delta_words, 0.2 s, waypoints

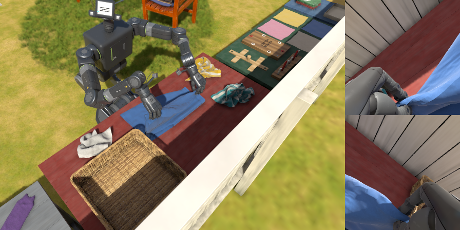R -72 968 755, 0 100 0, 72 0 -69, 1, tips 15 33 124, 21 49 125, 8 50 126, -13 48 122, -28 49 109. L 172 1064 1013, 0 100 1, -72 -1 69, 1, tips 16 -34 125, 22 -50 126, 8 -51 126, -13 -48 122, -28 -49 109. Base. Camera 1951, 1 79 61, 100 -2 0

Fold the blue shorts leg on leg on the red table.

R right 21 up 11 near 19 tipaway 0 close 1t505537481i497479490m497489494r500499499l500501500 L right 10 up 8 near 11 tipaway 0 close 1t504461480i497520490m497512493r500500500l500500500 B500500500
